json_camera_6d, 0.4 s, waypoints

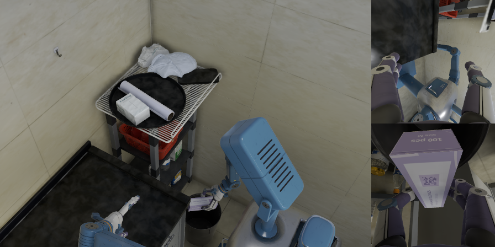R 101 455 2228, -67 61 43, 25 73 -64, 51, tips 0 -37 145, 12 31 147, -12 31 146. L -208 342 1441, 39 -6 92, 37 -90 -22, 126, tips 0 75 145, 12 -74 147, -12 -74 147. Camera 2338, 3 -66 -75
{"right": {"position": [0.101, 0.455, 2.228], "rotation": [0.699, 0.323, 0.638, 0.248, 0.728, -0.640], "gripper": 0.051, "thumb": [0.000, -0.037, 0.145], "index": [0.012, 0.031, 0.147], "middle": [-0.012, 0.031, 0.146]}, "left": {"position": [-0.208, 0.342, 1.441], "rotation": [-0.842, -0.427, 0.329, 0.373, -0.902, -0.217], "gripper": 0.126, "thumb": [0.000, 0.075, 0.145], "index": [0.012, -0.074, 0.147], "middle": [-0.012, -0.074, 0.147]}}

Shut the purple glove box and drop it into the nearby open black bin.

{"right": {"position": [0.102, 0.475, 2.253], "rotation": [0.696, 0.327, 0.639, 0.239, 0.734, -0.636], "gripper": 0.036, "thumb": [0.000, -0.028, 0.144], "index": [0.012, 0.024, 0.145], "middle": [-0.012, 0.023, 0.145]}, "left": {"position": [-0.208, 0.343, 1.441], "rotation": [-0.841, -0.429, 0.329, 0.374, -0.902, -0.218], "gripper": 0.126, "thumb": [0.000, 0.075, 0.145], "index": [0.012, -0.074, 0.147], "middle": [-0.012, -0.074, 0.147]}}
